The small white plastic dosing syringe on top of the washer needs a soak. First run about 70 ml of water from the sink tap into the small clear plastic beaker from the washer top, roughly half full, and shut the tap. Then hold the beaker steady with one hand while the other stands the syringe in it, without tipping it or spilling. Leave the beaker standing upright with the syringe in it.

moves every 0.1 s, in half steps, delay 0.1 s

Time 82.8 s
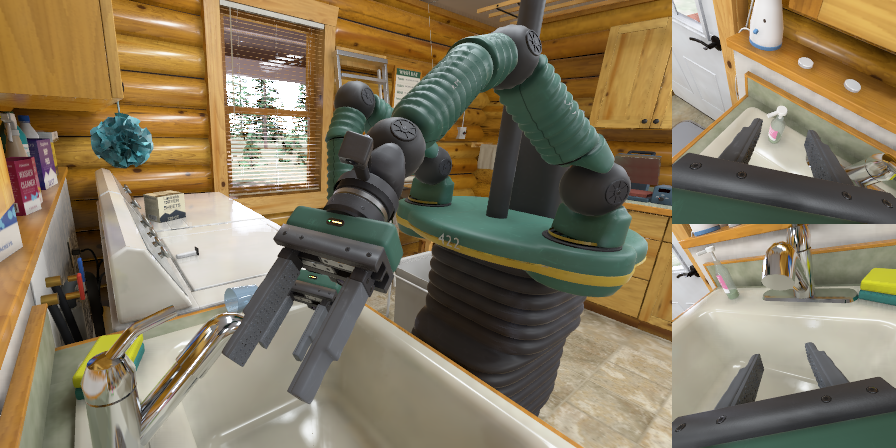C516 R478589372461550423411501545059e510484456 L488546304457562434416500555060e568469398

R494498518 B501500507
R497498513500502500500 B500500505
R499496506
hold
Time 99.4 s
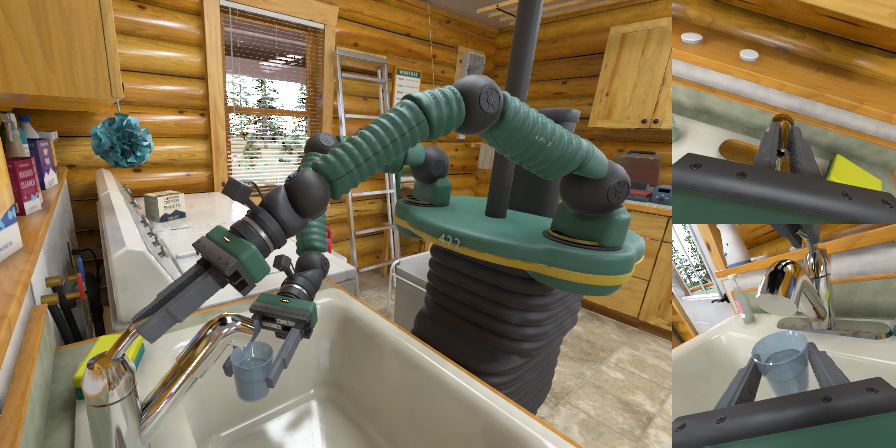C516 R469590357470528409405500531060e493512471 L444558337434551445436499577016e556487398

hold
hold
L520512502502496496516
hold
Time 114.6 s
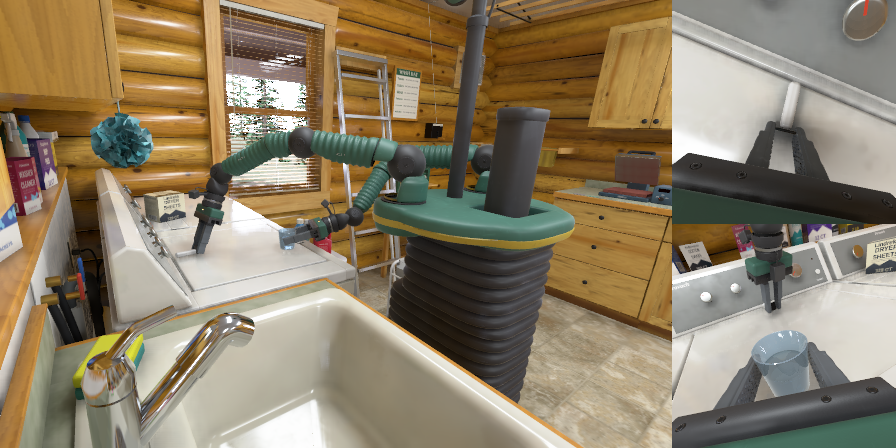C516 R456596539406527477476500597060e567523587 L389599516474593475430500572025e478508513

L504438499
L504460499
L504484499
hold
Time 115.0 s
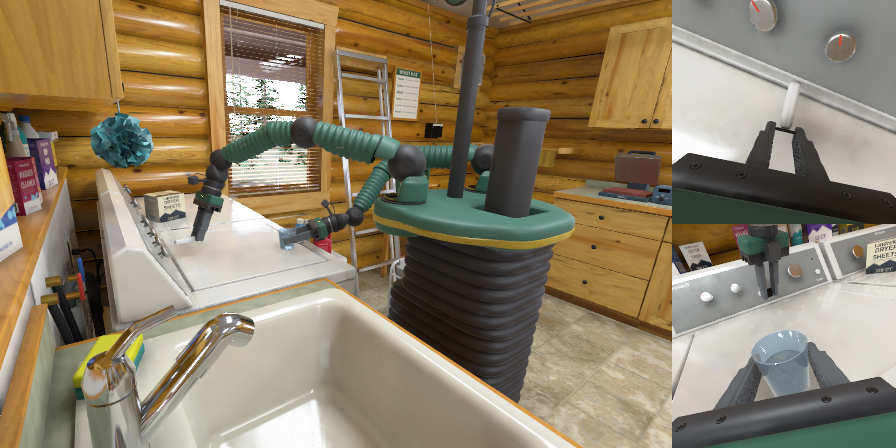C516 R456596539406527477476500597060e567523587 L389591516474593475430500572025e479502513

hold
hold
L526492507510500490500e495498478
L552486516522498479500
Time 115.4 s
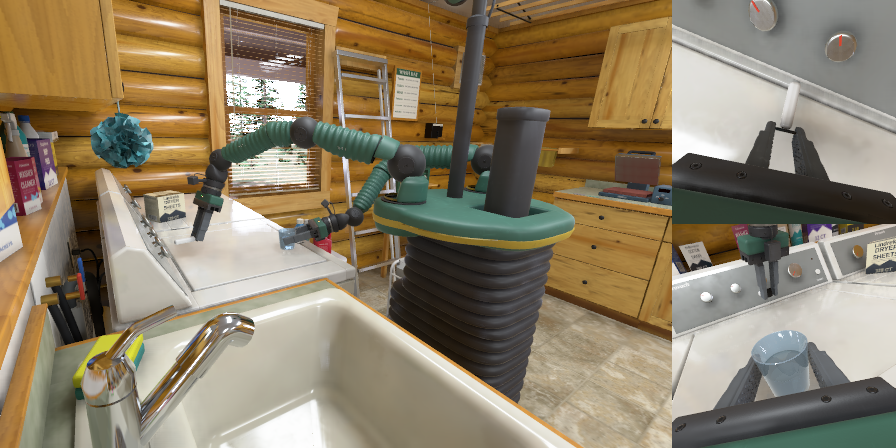C516 R456596539406527477476500597060e567523587 L391591517476594477430500572025e479502511

L579478520534496469500
L599474529544496459500
L609470535548496455500
L610466536551496452500
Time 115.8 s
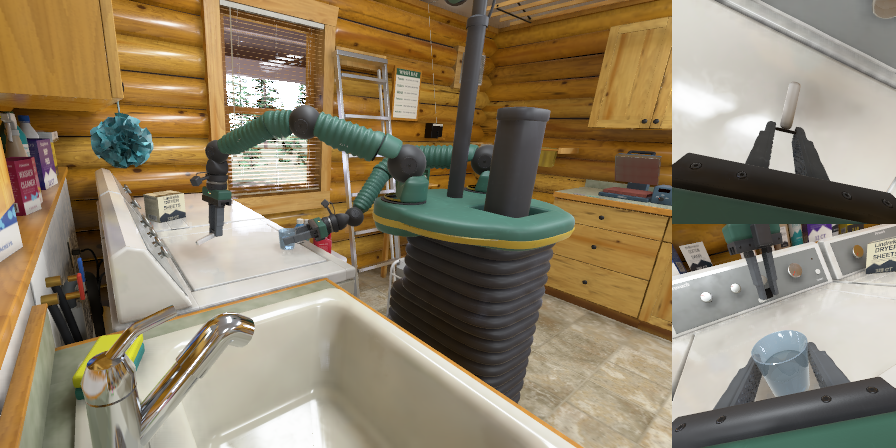C516 R456596539406527477476500597060e567523587 L409587523502600504428498569025e480494499

L613462536550498451500
L613460536550498451500
L614456538550498451500
L613452536550496451500e501522432
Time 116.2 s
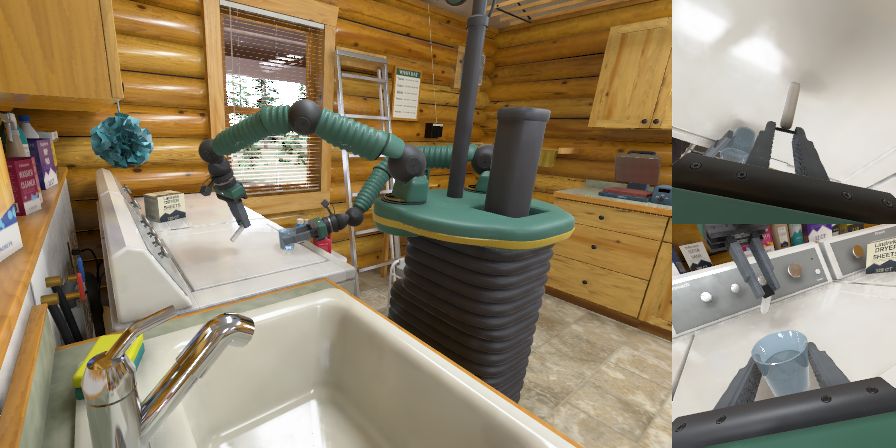C516 R456596539406527477476500597060e567523587 L431579531533586539426498567025e481492486

L612448535550498451500
L609448532550498454500
L597460529545498457500
L580476525538498464500
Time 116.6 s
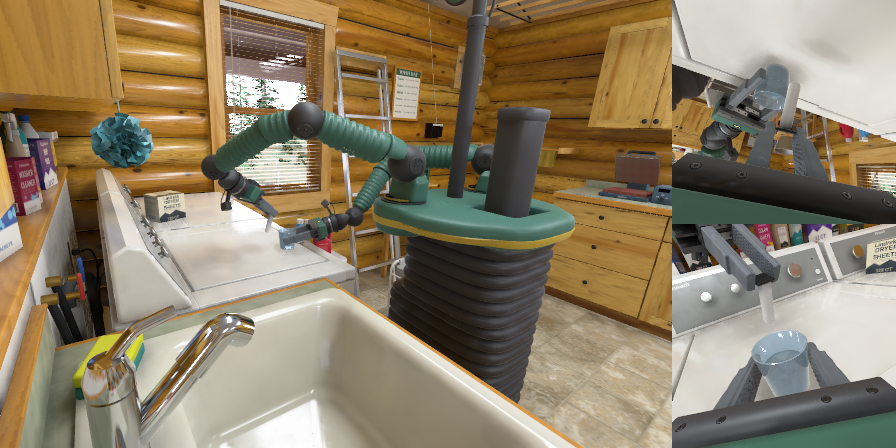C516 R456596539406527477476500597060e567523587 L453570538554555564424499565025e482496473

L558500517527500473500
L540522511519500482500
L522542505
L511554501
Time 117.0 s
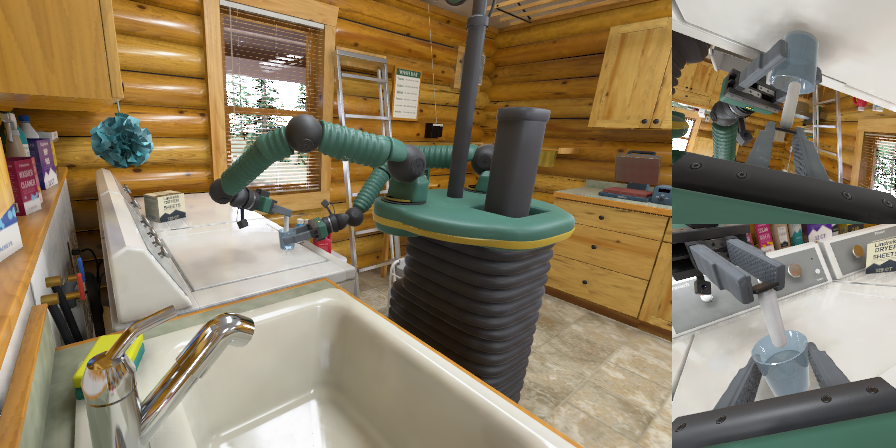C516 R457596539406527477476500597060e567523587 L461576541560537571424500565025e481505469

L504552499
L503542500500500500500
L503530500
L503522500
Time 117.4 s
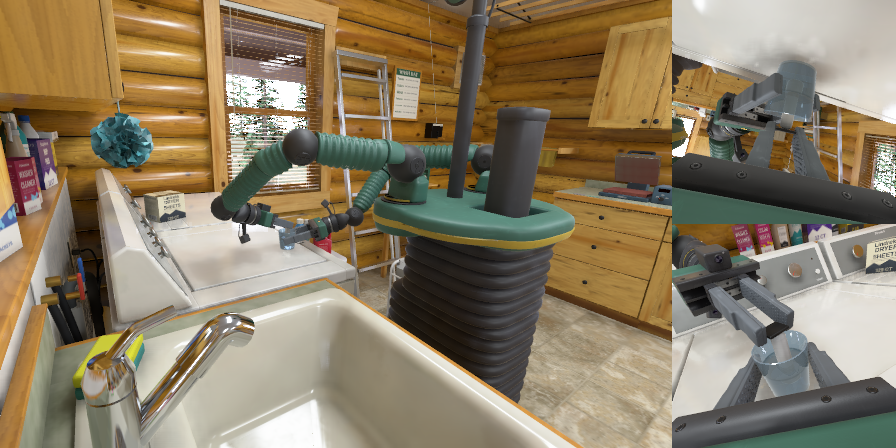C516 R457596539406527477476500597060e567523587 L461585541560536571424500565025e479512470

L503510500
L502502499
hold
hold
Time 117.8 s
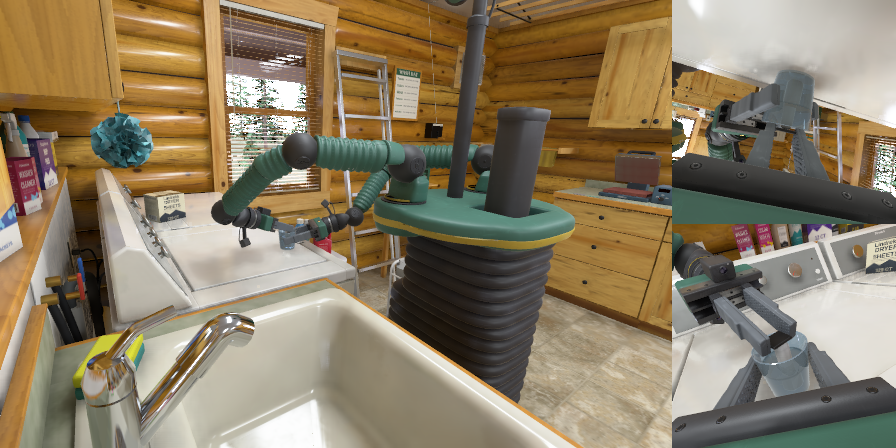C516 R457596539406527477476500597060e567523587 L462586541560536571424500565025e479513471

L502500499498500501509
hold
hold
L503496500500500500500
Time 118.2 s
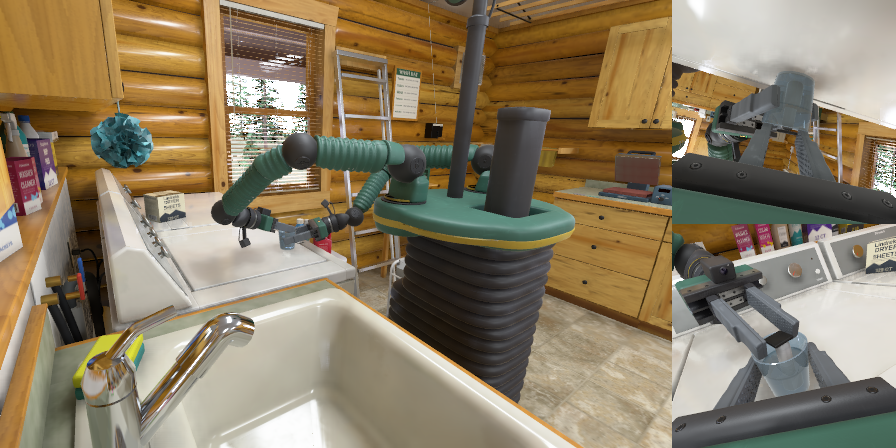C516 R457596539406527477476500597060e567523587 L461586541560537571424500565034e479513471

hold
hold
L500488497
L495472491
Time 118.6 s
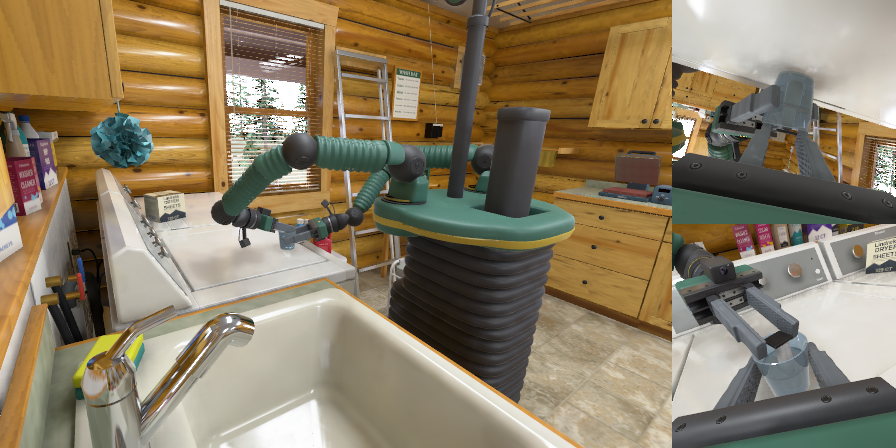C516 R456596539406527477476500597060e567523587 L461586541560537571424500565033e479513471

L487454485500500500506e505488491
L482446476
L477444469500500500512
L475446466
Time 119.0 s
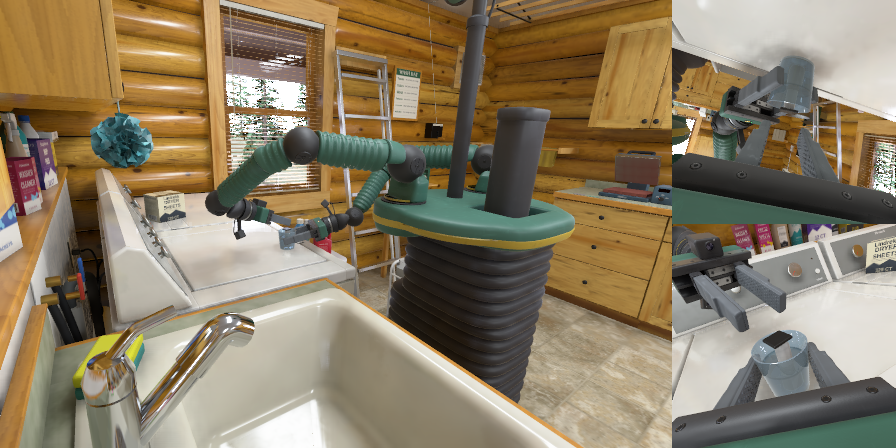C516 R456596539406527477477500597060e567523587 L457576536560537571424500565051e480509469

R504500499502498499522 L475452466
L479460471
R503496500500500500540 L482468476
R504494499 L486472480
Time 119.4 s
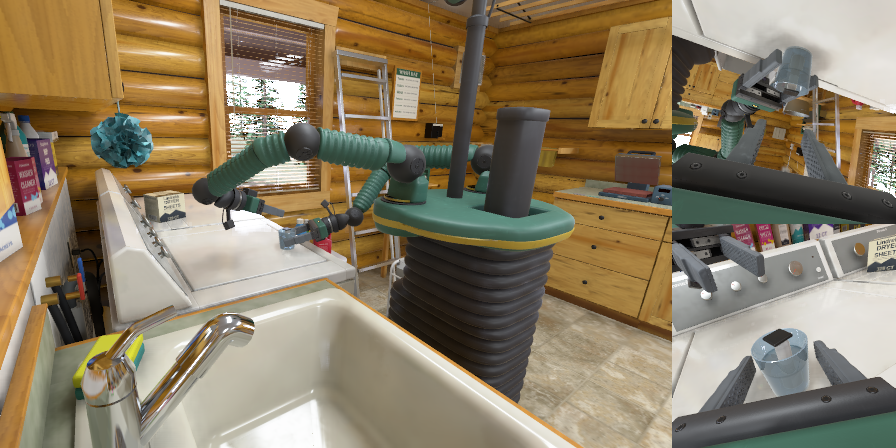C516 R457596539407528477476500597096e567523587 L452568530560537571424500565050e480507469

R527486504500500500514 L489478483
R563474513e523470538 L494482487e495510507
R590466521 L498486491e497512503
R603460524 L501488494
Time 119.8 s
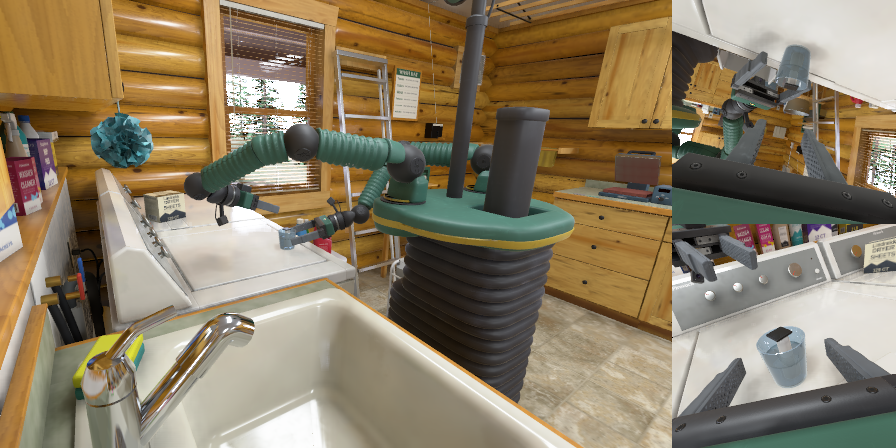C516 R467592541407528477476500597110e571517594 L449565527560537571424500565050e480508469

R599464522 L501490494
R582470518 L501490494
R556480511 L500492497
R528490506
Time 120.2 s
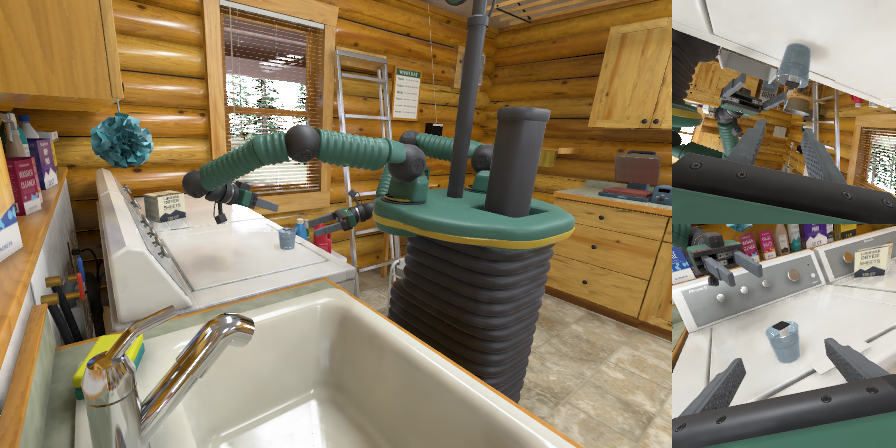C516 R485586546407528477476500597110e579508602 L449563526560537571424500565050e480508469

R508496501
hold
hold
hold
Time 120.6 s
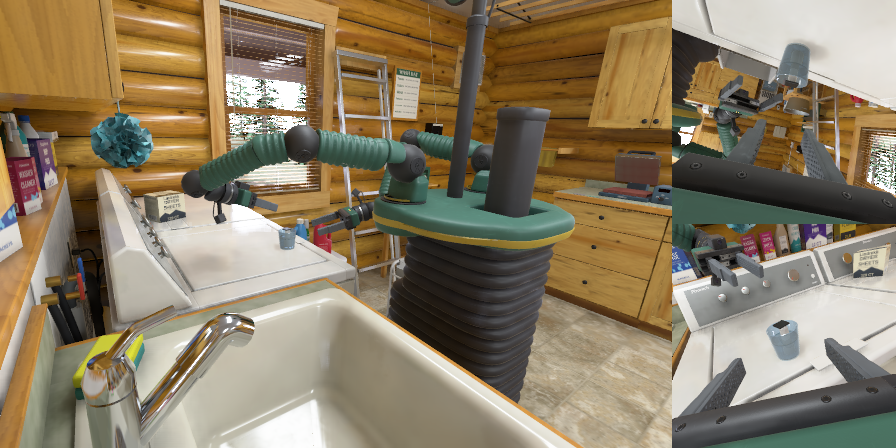C516 R485586546407528477476500597110e579508602 L448564526560537571424500565050e480509469

hold
L504496499
hold
hold
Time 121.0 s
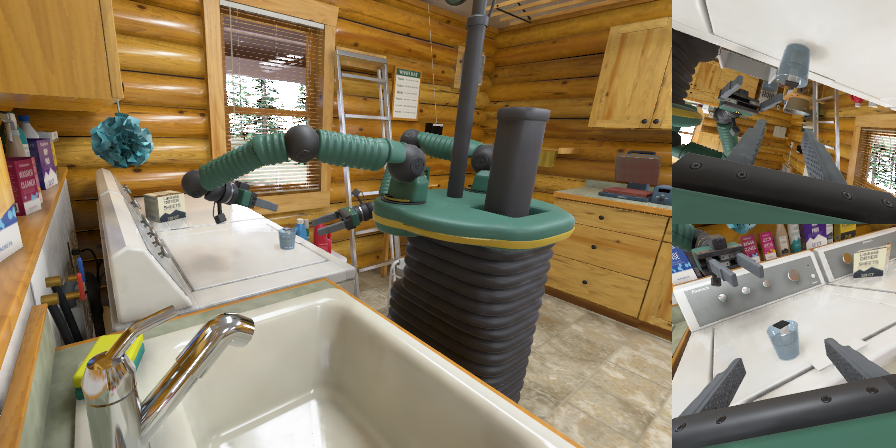C516 R485586546407528477476500597110e579508602 L448564526560537571424500565050e480509469

hold
hold
hold
hold
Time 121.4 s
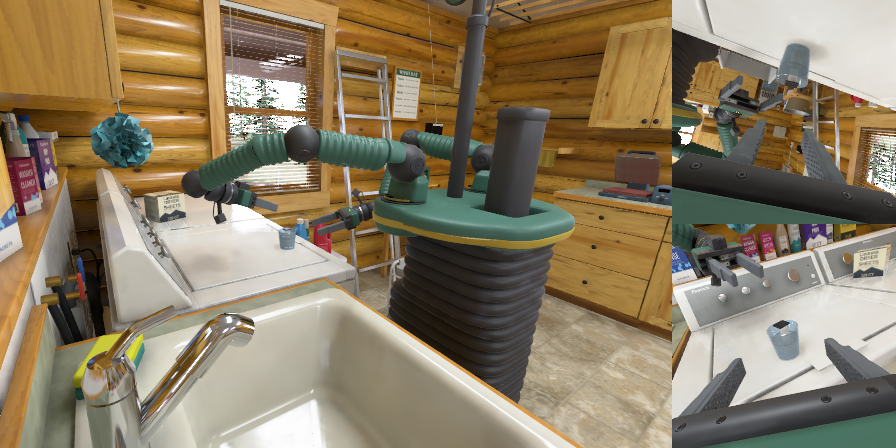C516 R485586546407528477476500597110e579508602 L448564526560537571424500565050e480509469

hold
hold
hold
hold
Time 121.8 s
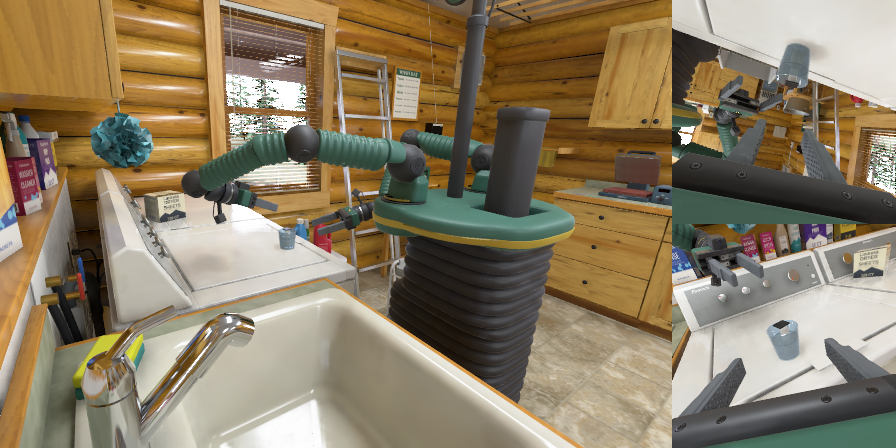C516 R485586546407528477476500597110e579508602 L448564526560537571424500565050e480509469

hold
hold
hold
hold
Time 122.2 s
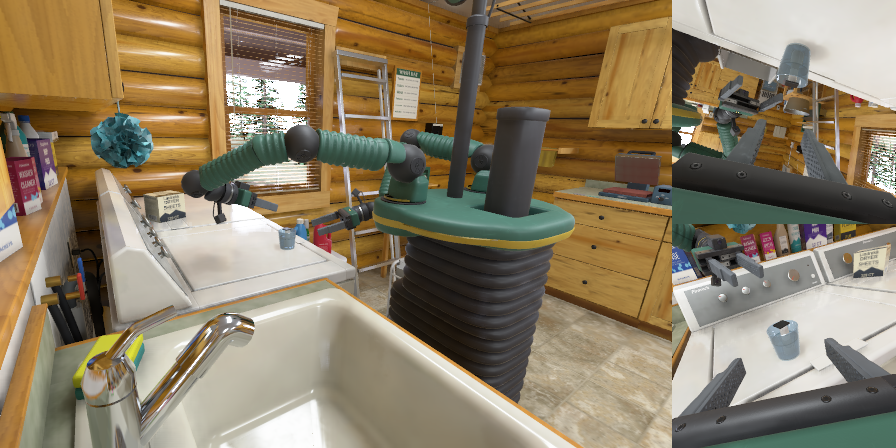C516 R485586546407528477476500597110e579508602 L448564526560537571424500565050e480509469

done
